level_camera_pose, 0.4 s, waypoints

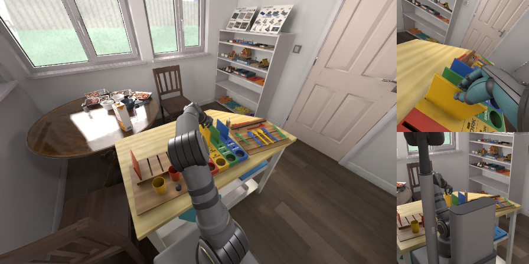R 38 497 656, -13 95 29, 89 -1 45, 1, tips 13 32 105, 19 46 105, 4 46 105. Base. Head -33 39. Camera 661, 0 63 77, 100 0 0
R510624414487595529589499545001t500500500i500500500m500500500 B500500500 E500500

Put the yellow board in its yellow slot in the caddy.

R509626415488596525589499545000t499511496i499494498m500495497
